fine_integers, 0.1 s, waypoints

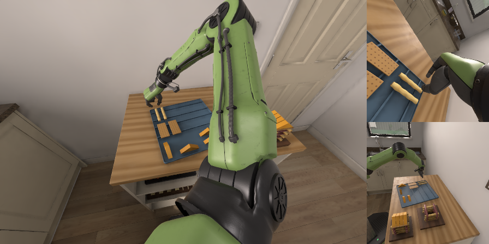R 554 -390 97, 23 -22 -95, 51 86 -7, 13, tips 15 27 124, 15 66 126, 6 43 74, -10 40 66. Base. Head -52 46. Camera 100 -64 517, 43 -55 -72, -79 -61 0
55358,-39050,9665,7383,27497,-2177,1262,1507,2730,12438,1507,6645,12556,635,4339,7386,-1011,4047,6626,0,0,0,-9090,8054

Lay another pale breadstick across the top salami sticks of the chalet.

55377,-39071,5861,7356,27516,-2079,1278,1520,2708,12441,1495,6581,12546,622,4280,7335,-1010,4047,6636,2,0,-9,-8923,8061
